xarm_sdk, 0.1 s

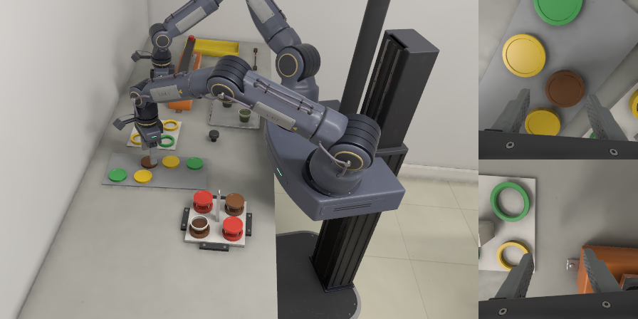R 461 -439 91, 0 1 -100, -13 -99 -1, 59. L 537 -156 55, 0 0 -100, 26 -97 -1, 66. Base. Camera 587 934 962, -23 -73 -65, -97 24 8
right.set_servo_cartesian([461.3, -438.5, 90.9, -179.3, 0.0, -7.7])
right.set_gripper_position(454)
left.set_servo_cartesian([536.7, -156.0, 54.7, -179.7, 0.1, 15.1])
left.set_gripper_position(512)
base.move(0.0, 0.0, 0.0)

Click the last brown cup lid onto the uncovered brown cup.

right.set_servo_cartesian([464.7, -493.8, 91.7, -179.7, 0.0, -8.7])
left.set_servo_cartesian([539.0, -166.2, 53.8, -180.0, 0.0, 15.1])
